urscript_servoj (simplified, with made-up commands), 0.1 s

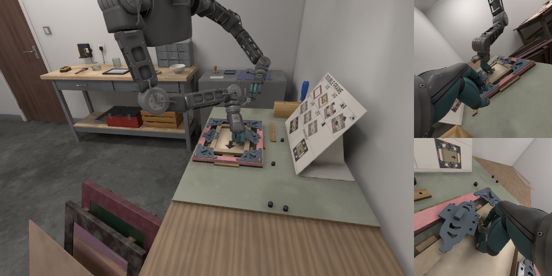R joints 10 6 -58 86 -23 -100 111, 377 -45 857, 0 0 -100, 55 -83 0, 8, tips 18 30 106, 18 62 107, 7 44 72, -10 41 64. L joints 17 73 -60 100 -35 44 67, 347 261 957, 5 -40 -92, -12 91 -40, 18, tips 15 -30 125, 23 -63 125, 7 -63 125, -10 -40 66. Torso joints 550. Base. Camera 646 -840 1392, -41 75 -52, 89 45 -5
right: servoj([0.1660, 0.1018, -1.0094, 1.5023, -0.4001, -1.7540, 1.9395])
right: rq_move(233)
right: set_thumb([0.018, 0.030, 0.106])
right: set_index([0.018, 0.062, 0.107])
right: set_middle([0.007, 0.044, 0.072])
right: set_ring([-0.010, 0.041, 0.064])
left: servoj([0.2881, 1.2760, -1.0388, 1.7393, -0.6117, 0.7704, 1.1678])
left: rq_move(208)
left: set_thumb([0.015, -0.030, 0.125])
left: set_index([0.023, -0.063, 0.125])
left: set_middle([0.007, -0.063, 0.125])
left: set_ring([-0.010, -0.040, 0.066])
set_torso([0.550])
set_base([0.000, 0.000, 0.0000])

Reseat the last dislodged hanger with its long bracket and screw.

right: servoj([0.1655, 0.1004, -1.0095, 1.4957, -0.4007, -1.7491, 1.9418])
right: rq_move(255)
right: set_thumb([0.018, 0.034, 0.105])
right: set_index([0.018, 0.058, 0.106])
right: set_middle([0.007, 0.044, 0.069])
right: set_ring([-0.010, 0.041, 0.061])
left: rq_move(209)
left: set_thumb([0.015, -0.031, 0.124])
set_base([0.000, 0.000, 0.0003])
